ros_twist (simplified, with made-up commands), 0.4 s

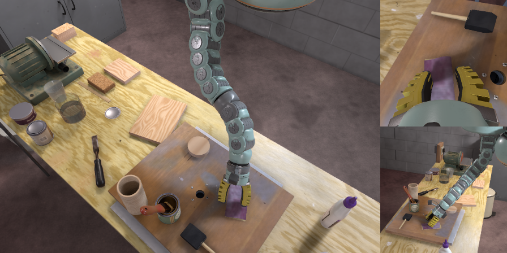R 327 449 73, 35 54 -77, 83 -56 -2, 44. Camera 571 688 872, -23 -55 -80, -92 40 -1

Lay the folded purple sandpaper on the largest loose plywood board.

twist: {linear: {x: 0.002, y: 0.005, z: -0.030}, angular: {x: 0.00, y: 0.00, z: 0.00}}
gripper: {position: 0.041}
